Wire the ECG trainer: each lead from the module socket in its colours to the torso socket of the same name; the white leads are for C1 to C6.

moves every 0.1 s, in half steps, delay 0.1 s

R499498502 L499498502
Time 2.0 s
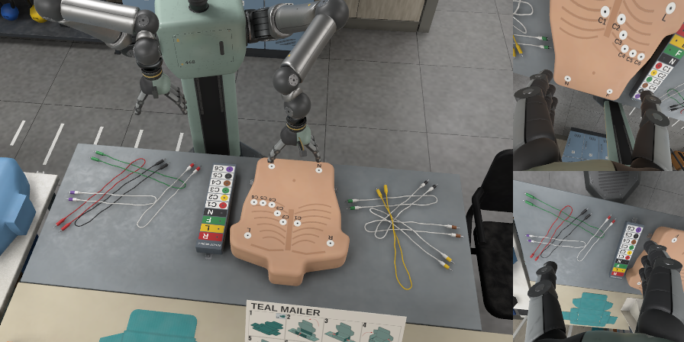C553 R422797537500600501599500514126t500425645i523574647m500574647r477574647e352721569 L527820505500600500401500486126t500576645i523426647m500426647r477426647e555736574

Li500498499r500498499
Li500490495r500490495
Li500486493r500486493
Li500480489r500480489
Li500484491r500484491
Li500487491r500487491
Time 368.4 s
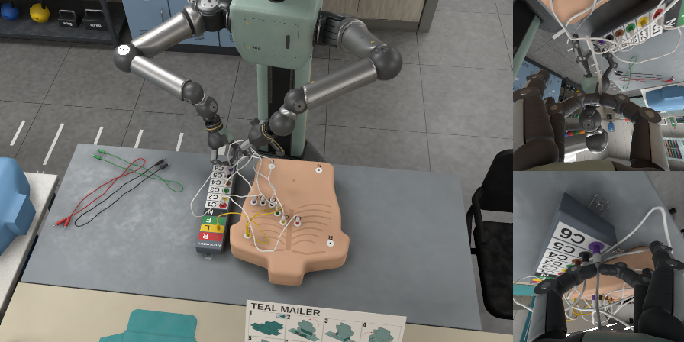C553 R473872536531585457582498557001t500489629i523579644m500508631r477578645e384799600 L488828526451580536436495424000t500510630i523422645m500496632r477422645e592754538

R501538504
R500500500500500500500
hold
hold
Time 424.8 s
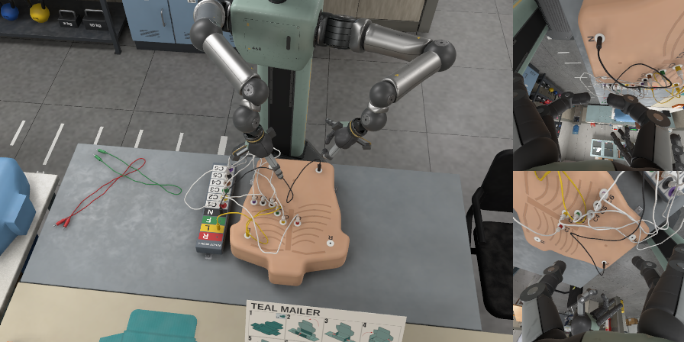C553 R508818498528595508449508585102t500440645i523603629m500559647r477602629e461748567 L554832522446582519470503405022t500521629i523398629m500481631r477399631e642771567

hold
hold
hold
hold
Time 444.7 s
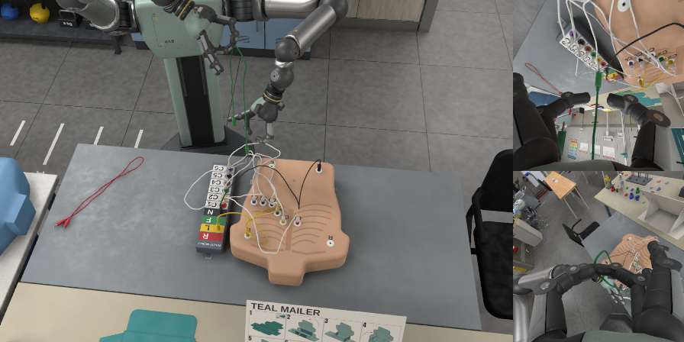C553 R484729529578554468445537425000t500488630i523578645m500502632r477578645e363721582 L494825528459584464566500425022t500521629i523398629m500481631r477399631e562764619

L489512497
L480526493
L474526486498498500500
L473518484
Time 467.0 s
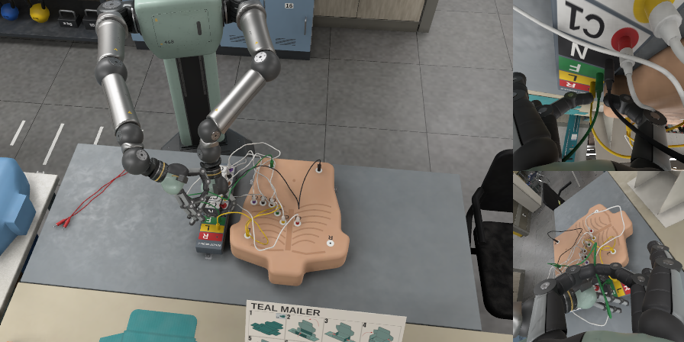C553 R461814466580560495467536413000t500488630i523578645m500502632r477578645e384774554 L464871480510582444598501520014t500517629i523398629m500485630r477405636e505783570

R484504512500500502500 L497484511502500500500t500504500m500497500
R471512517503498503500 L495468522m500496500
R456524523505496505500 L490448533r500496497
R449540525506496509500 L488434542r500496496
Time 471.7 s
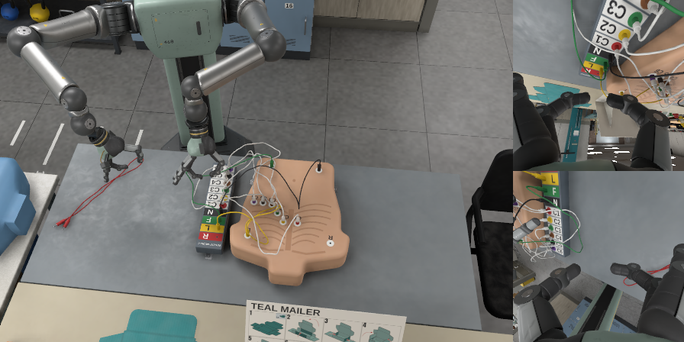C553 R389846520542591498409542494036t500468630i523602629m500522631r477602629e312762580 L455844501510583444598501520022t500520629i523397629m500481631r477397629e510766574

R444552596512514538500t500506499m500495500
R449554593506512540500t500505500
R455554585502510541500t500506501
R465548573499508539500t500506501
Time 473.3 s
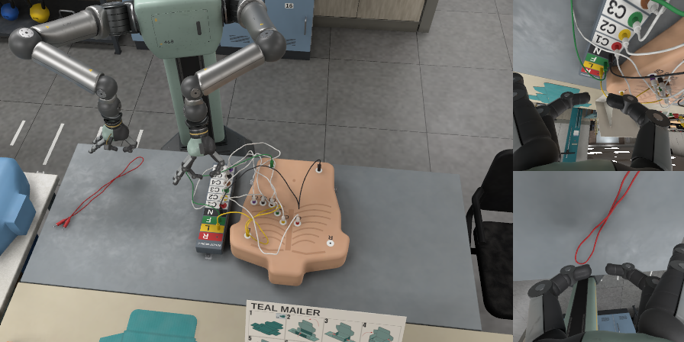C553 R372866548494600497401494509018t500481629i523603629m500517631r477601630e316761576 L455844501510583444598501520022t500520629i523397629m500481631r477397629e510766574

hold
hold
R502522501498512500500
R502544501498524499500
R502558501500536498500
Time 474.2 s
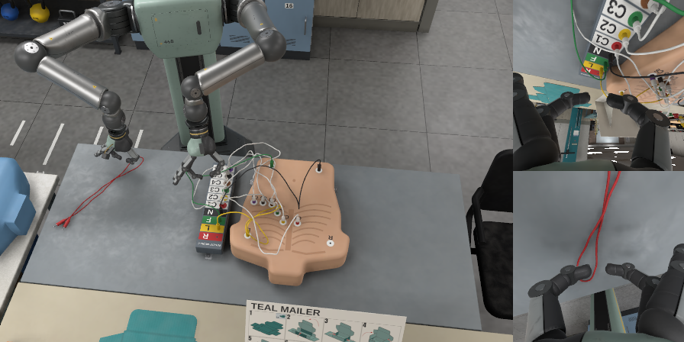C553 R372884548494600499409495540018t500481629i523603629m500517631r477601631e317776571 L455844501510583445598501520022t500520629i523397629m500481631r477397629e510766574

R501536504500504500500e502538493
R502522501e505520495
R502512501t500502500m500498500r500502498
Rt500503501m500495500
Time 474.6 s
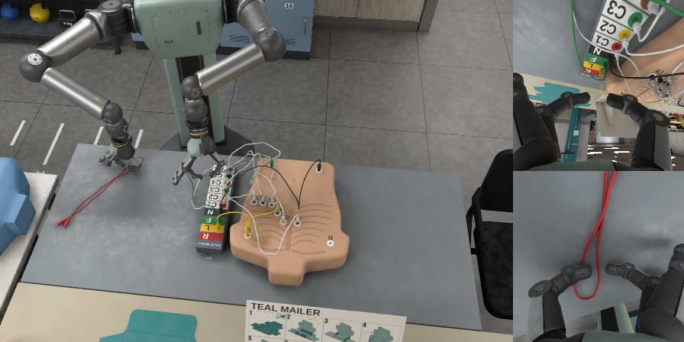C553 R372891548494600498410496543017t500483627i523603629m500517630r477601631e317781570 L455844501510582444598501520022t500520629i523397629m500481631r477397629e510766574

hold
Rt500503502m500496501
Rm500496501
Rm500496501
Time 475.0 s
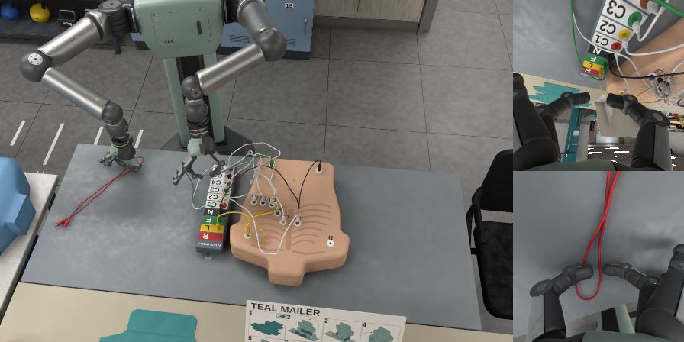C553 R373891547495600498410496543010t500485627i523603629m500513630r477600631e317781570 L455844501510583444598501520022t500520629i523397629m500481631r477397629e510766574

Rt500503501m500495500
R495508505t500503501m500495500
Rt500503501m500495500
Rt500503502m500496501
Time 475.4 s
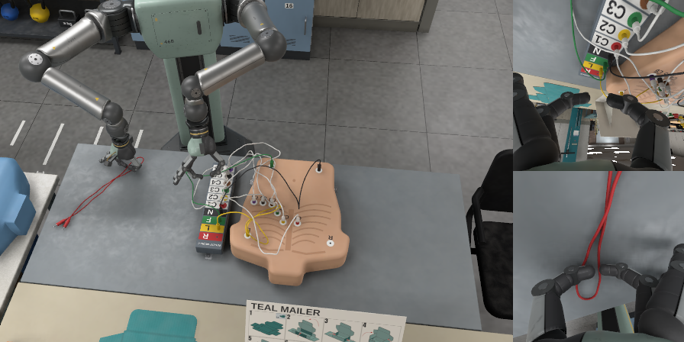C553 R373891547495600498410496543003t500487627i523603629m500507630r477600631e317781570 L455844501510583444598501520022t500520629i523397629m500481631r477397629e510766574

Rt500503502m500496501
Rm500496501
Rt500503501m500496500
Rt500501500m500497499r500502498
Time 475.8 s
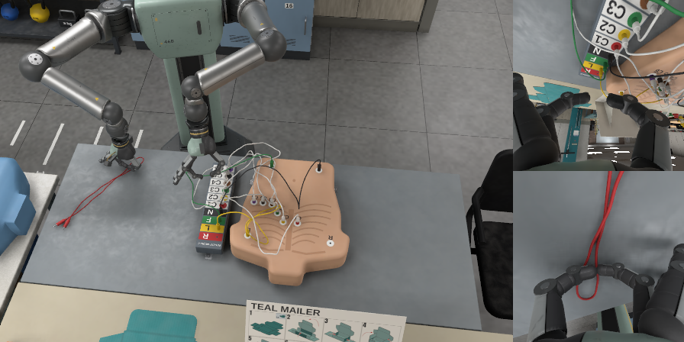C553 R373891547495600498410496543000t500489628i523603629m500504630r477600631e317781570 L455844501510582444598501520022t500520629i523397629m500481631r477397629e510766574

Rt500506497i500495504m500490493r500499500
Rt500510494i500494505m500483488r500496503
Rt500512494i500494505m500482487r500494505
Rt500511494i500494505r500495504
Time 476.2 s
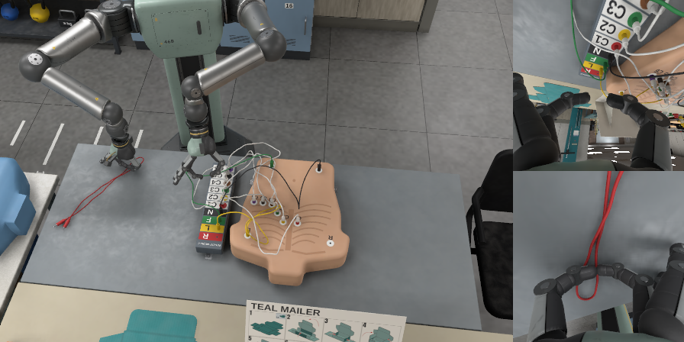C553 R373891548494600498410496543000t500489627i523597634m500504630r477596635e317781570 L455844501510582444598501520022t500520629i523397629m500481631r477397629e510766574

Ri500494505r500494504
Ri500493505r500494504
Ri500493504
R497504505i500493504r500493505
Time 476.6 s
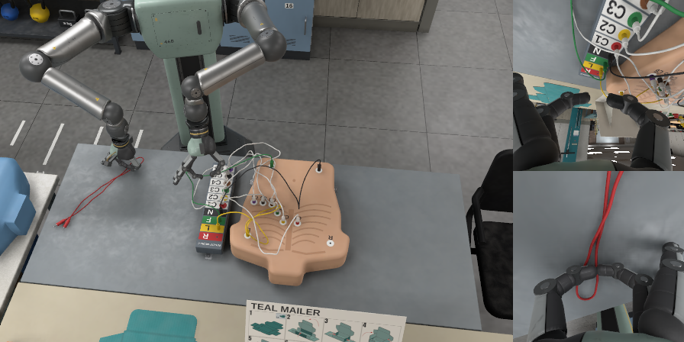C553 R372891548494600499410495543000t500489628i523592638m500504630r477595636e318781570 L455844501510582444598501520022t500520629i523397629m500481631r477397629e510766574

R497490505i500493504
R499470502i500493504m500481486
R500454502t500512493i500493504r500494504
R500448502i500493504
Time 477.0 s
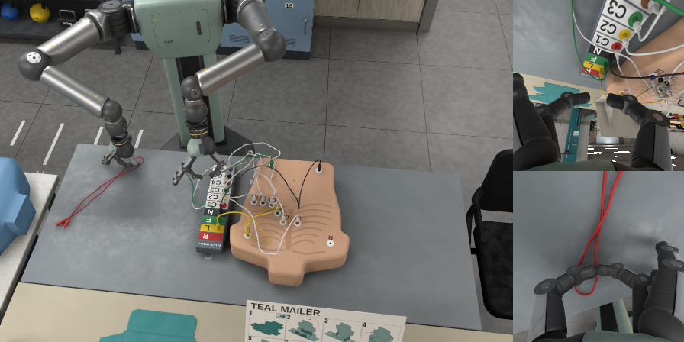C553 R372885548494600499410495543000t500489628i523585641m500504631r477589640e316778571 L454844501510583445598501520022t500520629i523397629m500481631r477397629e510766574

R498442499i500493503
R496434493i500494503m500480485
R491424490e490458517
R488418486t500512492e494446518
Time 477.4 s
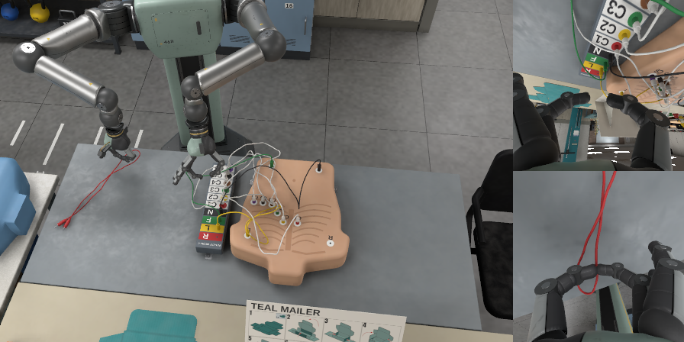C553 R370872546494600498410495543000t500489629i523578645m500504631r477587641e313771575 L455844501510583444598501520022t500520629i523397629m500481631r477397629e510766574

R485412481500500500500e493442522
R480410478498498499500t500513492e491442529
R477412475495494495500e486448536 L501498504
R477414475494492493500e482464537
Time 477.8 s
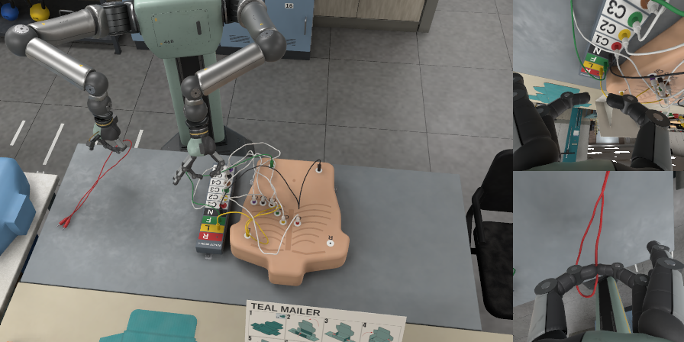C553 R366852541496600496409498541000t500490629i523577645m500504631r477586641e310759582 L455844501510583444598501520022t500520629i523397629m500481631r477397629e510766574

R477416475494490491500e477478539 L500496506499502502500
R477416473491488490500e476476543 L500496506
R475414473489486488500m500479484e476476545 L500494508
R477414475486484487500e472488546 L499494511499502502500
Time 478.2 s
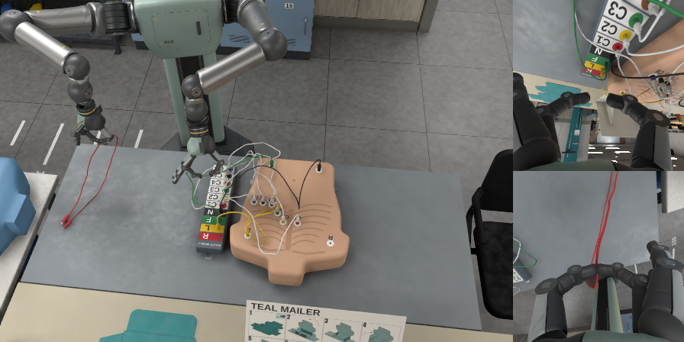C553 R361834534505599489406508532000t500490629i523577645m500504632r477586642e304754593 L454843502509582444598502519022t500520629i523397629m500481631r477397629e511766574

R478414477484480483500r500499500e470502545 L499494511499504502500
R478412479481478482500 L499494511499504502500
R482410484479478481500r500499501 L495492512
R487410489477476481500r500497502 L495492514499504502500
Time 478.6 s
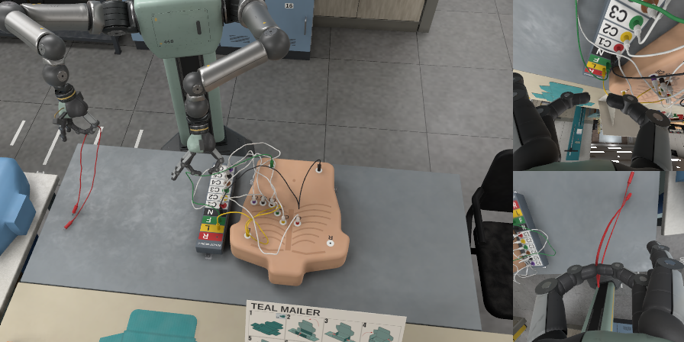C553 R355812528524594476404527512000t500490629i523577645m500504632r477586642e297756603 L453842504506582443599504516022t500520629i523397629m500481631r477397629e513765575

R492408494474474480500 L495490514497504503500
R500410500474472478500r500501499 L495490514497504503500
R504406501471470476500r500502499 L493488514497504503500
R508406498469472477500r500501499 L492488516497506505500
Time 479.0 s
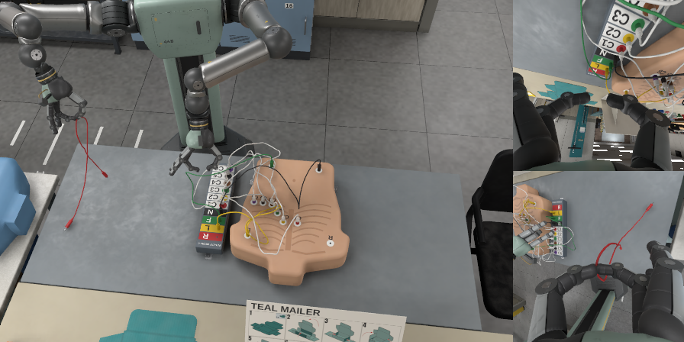C553 R355791527546582465411543484000t500490629i523577645m500504632r477586642e291762611 L451840507502580441599506512022t500520629i523397629m500481631r477397629e515764576

R519406493468472479500 L490488517499506504500
R530402488468472479500r500500499 L489488515499506502500
R541398482466472480500r500498501 L489486513499506502500
R551402475465472484500r500497502e507480496 L487486514499506502500
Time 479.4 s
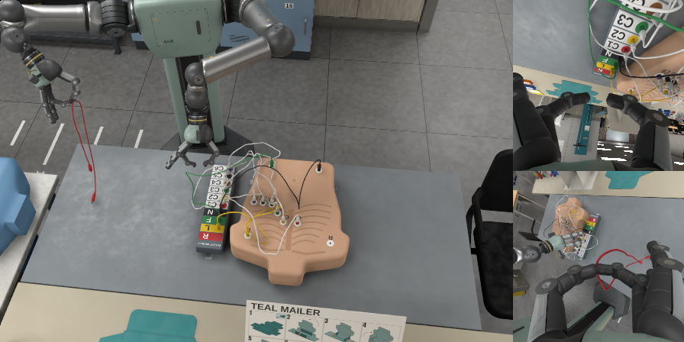C553 R361772524563566459422548459000t500490629i523577645m500504632r477584642e290764613 L448838509498580440599508508022t500520629i523397629m500481631r477397629e517764577

R562400468466476488500r500495502e516462490 L485484514498506500500
R570404466469480491500r500497501 L484484512498506500500
R579408462472482497500r500499500 L483484506500506500500
R580416457476486502500r500498501 L484484504500506500500
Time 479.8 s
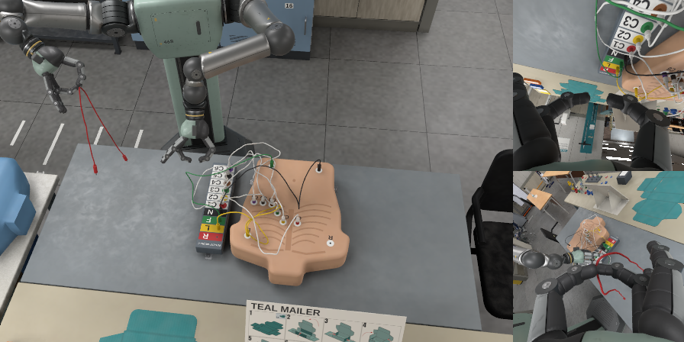C553 R376752516574552457434540436000t500490629i523577645m500504632r477580644e295754608 L444835511495579439600509504022t500520629i523397629m500481631r477397629e516762577

R587420454479490507500 L484482500500506500500
R590428455482494511500 L484484500501506498500
R596430454485496516500 L483482498503506497500
R596436454490496519500 L483482496503504497500
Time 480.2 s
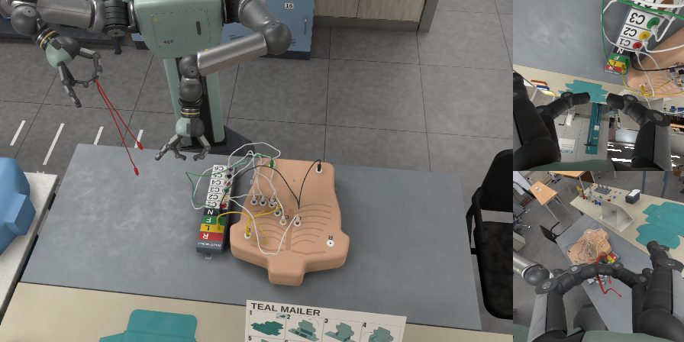C553 R398734504571554455436524427000t500490629i523577645m500504632r477578645e311737598 L440831511494581441600507499022t500520629i523397629m500481631r477397629e513760577

R598446453495498520500 L482482492503502497500e470482497
R594456454497500519500 L483482490503504495500e467472500
R583470459496500517500 L485482491e469474501
R577482462498502517500 L485482491503502495500e469480501
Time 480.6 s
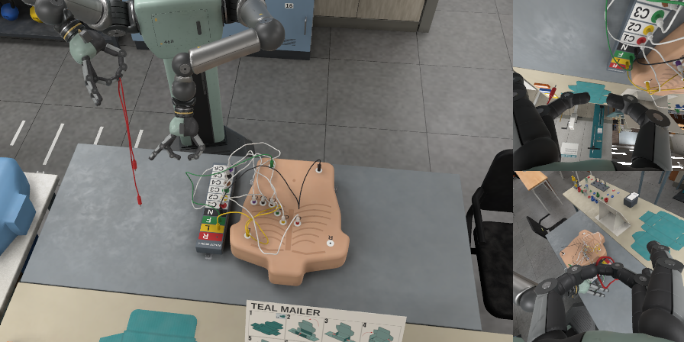C553 R415727495565562455435514426000t500490629i523577645m500504632r477578645e339721590 L436828508495582443600504497022t500520629i523397629m500481631r477397629e507755577

R570490466499502513500 L487484491e471486499
R563494470500502508500 L490486492503502497500
R550498475 L492490494503502497500
R541498482499500502500 L492490494501500498500
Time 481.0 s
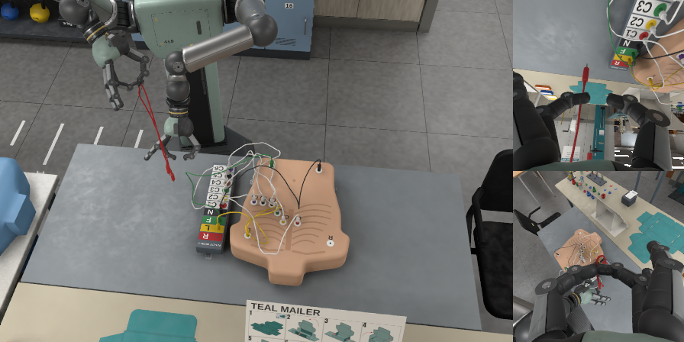C553 R429726487559567455433510426000t500490629i523577645m500504632r477578645e361718586 L434825506496584445600502496022t500520629i523397629m500481631r477397629e502752577

R532498488 L493490496500500498500
R523496492 L496494499501500498500
hold
R505498503
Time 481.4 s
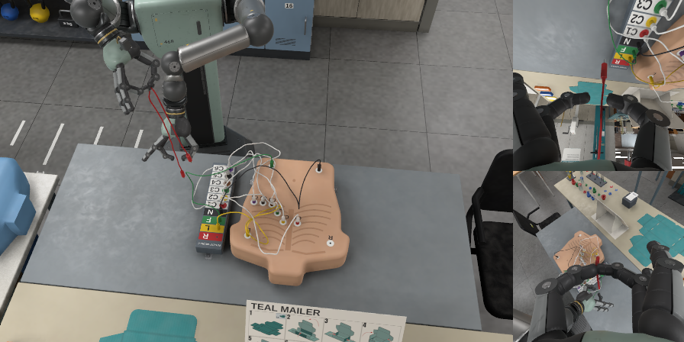C553 R434726485559567455433509426000t500490629i523577645m500504632r477578645e368719584 L433824505498584446600500496022t500520629i523397629m500481631r477397629e499752577

hold
hold
hold
L500498502
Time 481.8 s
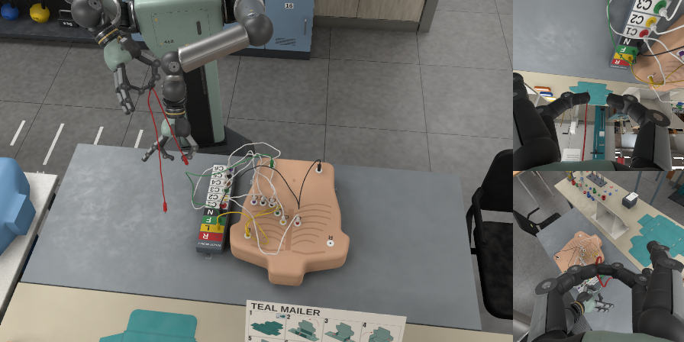C553 R434726485559567455433509426000t500490629i523577645m500504632r477578645e368719584 L433824505498584446600500496022t500520629i523397629m500481631r477397629e499752577

R499500504
hold
R499500504
hold
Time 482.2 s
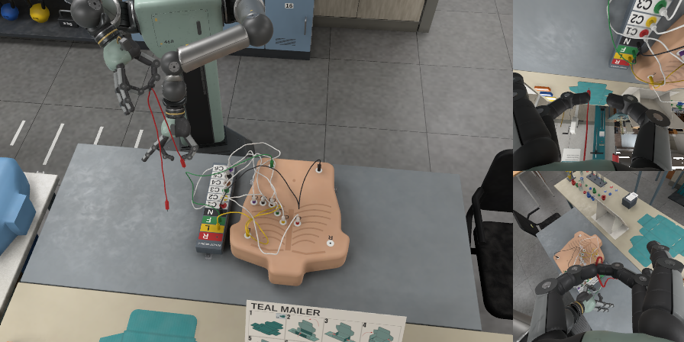C553 R434726485559567455433509426000t500490629i523577645m500504632r477578645e368719584 L433824505498584446600500496022t500520629i523397629m500481631r477397629e499752577

hold
hold
hold
B505499506
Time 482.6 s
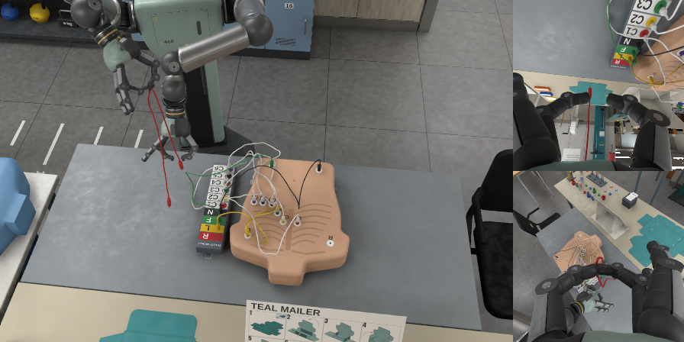C553 R434726485559567455433509426000t500490629i523577645m500504632r477578645e367719584 L433824505498584446600500496022t500520629i523397629m500481631r477397629e499752577

B516499516
B527498527
B536497536
B542497542
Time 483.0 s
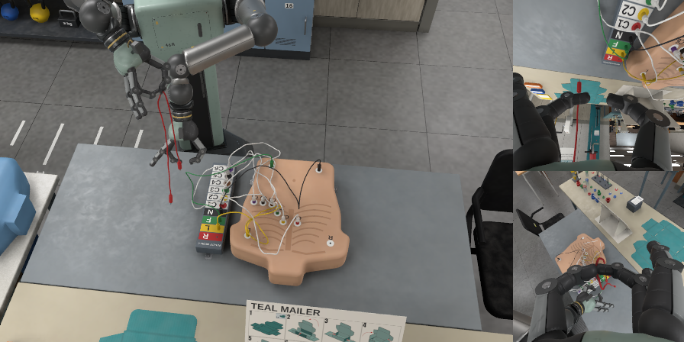C553 R451727473563567461440509420000t500490629i523577645m500504632r477578645e375720569 L449825493503584446600500505022t500520629i523397629m500481631r477397629e506752572

B544497545
B542497543
B537498539
B528498530
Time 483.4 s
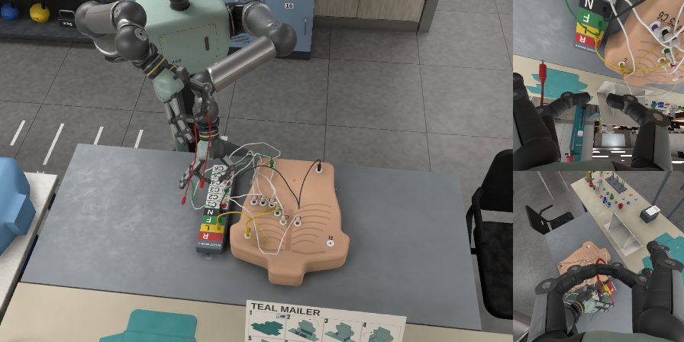C553 R475726461567567468450509414000t500490629i523577645m500504632r477578645e389719545 L470825480509584447599500517022t500520629i523397629m500481631r477397629e519752565

B518499520
B508499509
hold
R494496508
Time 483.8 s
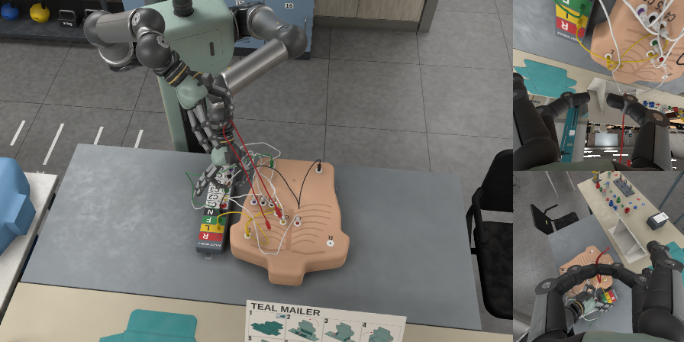C553 R482726459568567471453509412000t500490629i523577645m500504632r477578645e393719539 L477824478511584447598500520022t500520629i523397629m500481631r477397629e523752563

hold
hold
hold
hold
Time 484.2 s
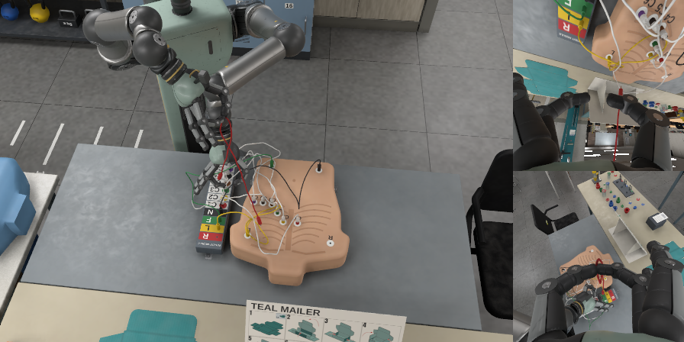C553 R482726458568567471453509412000t500490629i523577645m500504632r477578645e394719539 L476825478511584447598500520022t500520629i523397629m500481631r477397629e523752563

L499496504
hold
hold
hold
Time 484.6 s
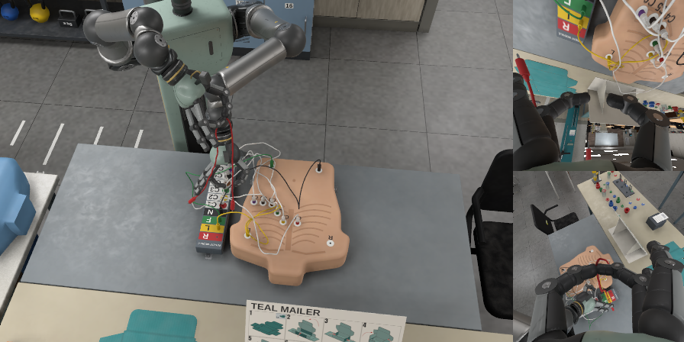C553 R482726459568567470453509412000t500490629i523577645m500504632r477578645e394719539 L476824478511584447598500520022t500520629i523397629m500481631r477397629e523752563

hold
hold
hold
hold
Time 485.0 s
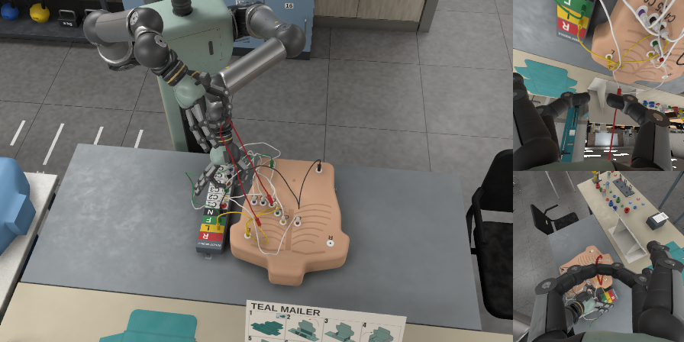C553 R482726458568567471453509412000t500490629i523577645m500504632r477578645e394719539 L476824478511584447598500520022t500520629i523397629m500481631r477397629e523752563

hold
hold
hold
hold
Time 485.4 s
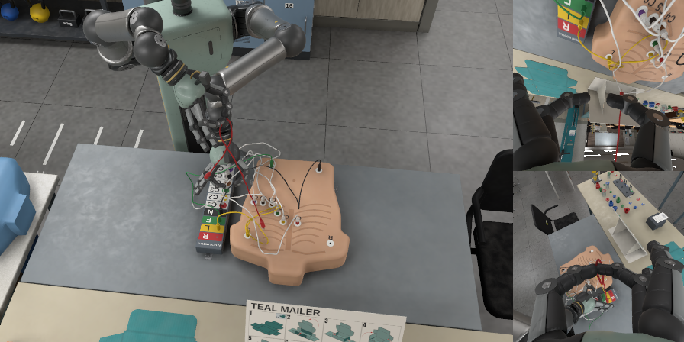C553 R482726459568567470453509412000t500490629i523577645m500504632r477578645e394719539 L476824478511584447598500520022t500520629i523397629m500481631r477397629e523752563

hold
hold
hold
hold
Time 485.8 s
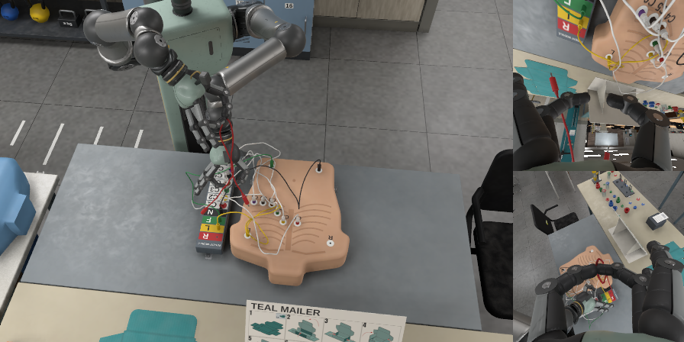C553 R482726459568567470453509412000t500490629i523577645m500504632r477578645e394719539 L476824478511584447598500520022t500520629i523397629m500481631r477397629e523752563

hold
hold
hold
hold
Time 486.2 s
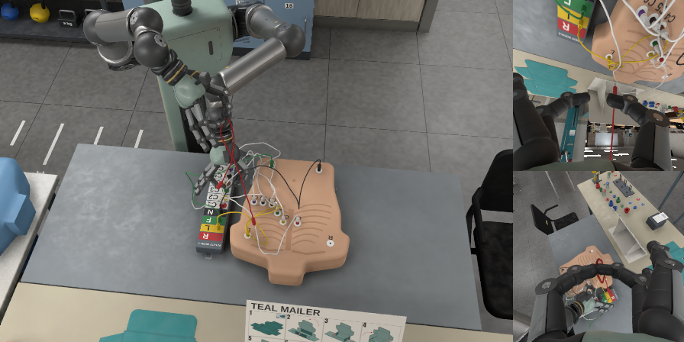C553 R482726459568567470453509412000t500490629i523577645m500504632r477578645e394719539 L476824478511584447598500520022t500520629i523397629m500481631r477397629e523752563

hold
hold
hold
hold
